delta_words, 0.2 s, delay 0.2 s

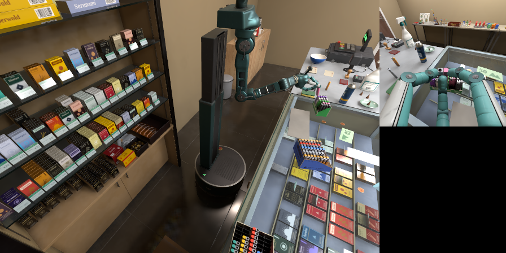R 801 644 1066, 93 33 -13, -30 50 -82, 10, tips 0 -19 152, 17 10 151, 0 0 144. Base. Camera 1826, -3 67 74, 100 5 0

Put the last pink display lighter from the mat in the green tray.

R left 10 down 75 near 25 tipnear 3 cw 8 tipright 3 close 10t500504498i494496497m490506505 B500500500
